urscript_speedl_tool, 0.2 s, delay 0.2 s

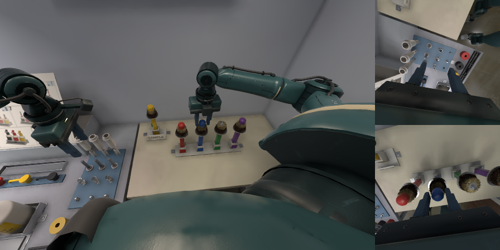R 62 413 399, 0 100 0, 99 0 15, 37. L -339 359 248, 0 100 0, 20 0 -98, 54. Base. Head -31 47. Camera 619, 0 73 68, 100 0 0

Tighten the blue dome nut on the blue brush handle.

speedl(in_tool([0.000, 0.000, 0.000, 0.00, 0.00, -1.74]), a=5) # right
rq_move(169) # right
speedl(in_tool([0.000, 0.000, 0.000, 0.00, 0.00, 0.00]), a=5) # left
rq_move(130) # left
set_base([0.000, 0.000, 0.00])
set_head([0.00, 0.00])
